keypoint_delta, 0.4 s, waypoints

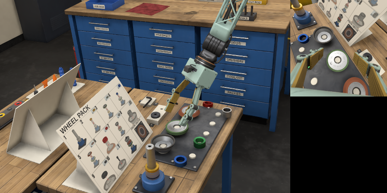R 54 887 1346, -53 81 -25, -42 0 91, 114. Camera 977, -5 50 86, 100 9 0

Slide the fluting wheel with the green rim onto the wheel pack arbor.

R498553500501501501501500501
